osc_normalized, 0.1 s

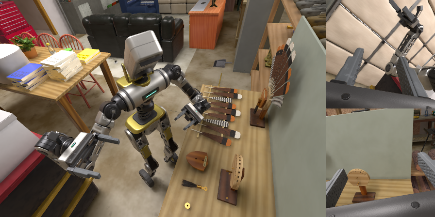R 367 -360 588, 83 56 -7, 56 -82 11, 110. L 342 -8 411, 11 -97 20, -89 0 46, 52. Base. Camera 686 -357 1015, -57 42 -71, 67 73 -10

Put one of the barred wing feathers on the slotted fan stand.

[0.000, 0.000, 0.000, 0.000, 0.000, 0.000, -1.00, 0.043, 0.034, -0.131, -0.039, 0.039, 0.078, 0.27, 0.000, 0.000, 0.000]
